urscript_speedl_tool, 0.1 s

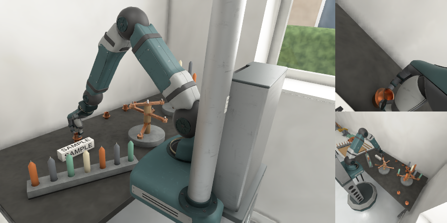R -378 539 916, 0 100 0, -83 0 56, 12, tips 15 28 124, 16 65 125, 7 44 70. Base. Camera 1342, 3 40 92, 100 -7 0

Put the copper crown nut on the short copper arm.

speedl(in_tool([0.000, 0.000, 0.000, 0.00, 0.00, 0.00]), a=5)
rq_move(255)
set_thumb([0.000, 0.000, 0.000])
set_index([0.000, 0.000, 0.000])
set_middle([0.000, 0.000, -0.012])
set_base([0.000, 0.000, 0.00])
